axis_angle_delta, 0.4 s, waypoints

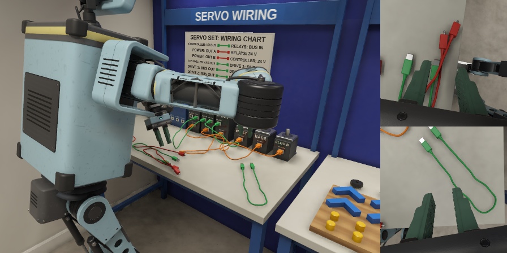R 397 -401 221, 31 5 -95, 14 -99 -1, 25. L 305 -64 111, -4 -47 -88, -100 6 1, 34. Base. Camera -427 -811 566, 72 60 -34, 64 -77 2

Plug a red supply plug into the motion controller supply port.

right position: 0.0 0.0 0.0; rotation: 0.91 -0.33 0.25 0.1
left position: -1.4 -6.9 -4.7; rotation: -0.15 0.02 -0.99 12.1
base: 0.0 0.0 0.0
